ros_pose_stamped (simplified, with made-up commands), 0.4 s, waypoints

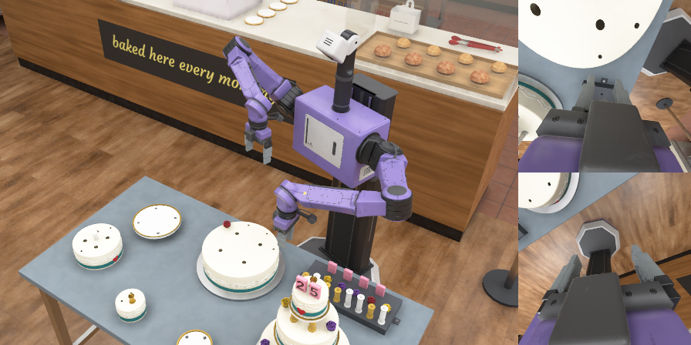R 335 -130 1006, 0 0 -100, 0 -100 0, 94. L 460 173 869, 1 -1 -100, -95 -30 0, 36. Base. Camera 1371 1136 2202, -50 -61 -62, -78 63 1
right_pose: {position: {x: 0.3346, y: -0.1296, z: 1.0055}, orientation: {x: -1.000, y: 0.000, z: 0.000, w: 0.001}}
right_gripper: {position: 0.0940}
left_pose: {position: {x: 0.4597, y: 0.1732, z: 0.8687}, orientation: {x: 0.808, y: -0.590, z: 0.006, w: 0.002}}
left_gripper: {position: 0.0356}
base: {forward: 0.0000, left: 0.0000, turn_left: 0.000}

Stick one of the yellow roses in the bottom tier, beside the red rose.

right_pose: {position: {x: 0.3346, y: -0.1294, z: 1.0058}, orientation: {x: -1.000, y: 0.000, z: 0.000, w: 0.000}}
left_pose: {position: {x: 0.3985, y: 0.3305, z: 0.8540}, orientation: {x: 0.808, y: -0.590, z: 0.000, w: 0.001}}
base: {forward: -0.0001, left: 0.0000, turn_left: 0.000}
